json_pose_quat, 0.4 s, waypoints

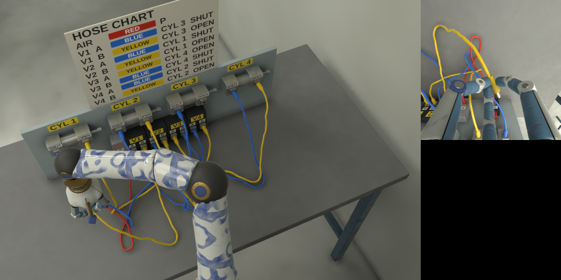R 506 -54 200, 4 -2 -100, 89 45 3, 6, tips 0 -9 144, 11 11 145, -8 -1 142. Base. Camera -108 249 1387, 32 -47 -82, -83 -56 -1
{"arm": {"position": [0.506, -0.054, 0.200], "rotation": [0.023, 0.525, 0.851, 0.003], "gripper": 0.006, "thumb": [0.000, -0.009, 0.144], "index": [0.011, 0.011, 0.145], "middle": [-0.008, -0.001, 0.142]}, "base": [0.000, 0.000, 0.000]}

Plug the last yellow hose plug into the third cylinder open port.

{"arm": {"position": [0.414, -0.179, 0.250], "rotation": [0.028, 0.601, 0.799, 0.003], "gripper": 0.010, "thumb": [0.001, 0.008, 0.133], "index": [-0.013, -0.009, 0.126], "middle": [0.014, -0.008, 0.127]}, "base": [0.000, 0.000, 0.001]}
